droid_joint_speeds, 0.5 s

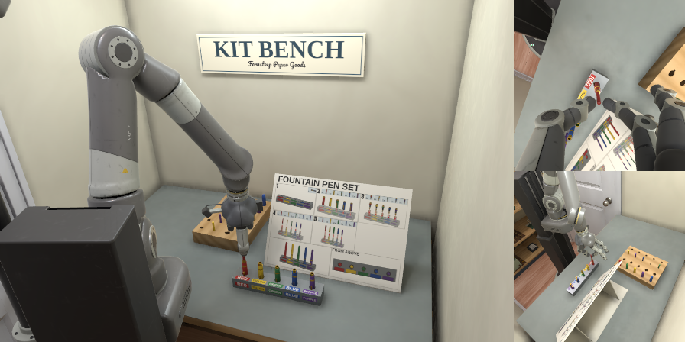R joints -11 15 -52 140 20 36 -86, 346 -204 143, 7 1 -100, 98 19 7, 11, tips 0 -18 175, 30 95 176, 0 16 178, -30 94 176. Torso joints 798. Base. Camera -603 -365 875, 89 10 -45, 8 -100 -6

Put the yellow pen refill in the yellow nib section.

[-0.30, -0.04, -0.03, -0.15, -0.22, 0.16, 0.41, 0.84, 0.000, -0.005, 0.000, 0.000, 0.044, -0.030, 0.000, 0.005, 0.000, 0.000, 0.042, -0.027, 0.000, 0.000, 0.000, 0.000]
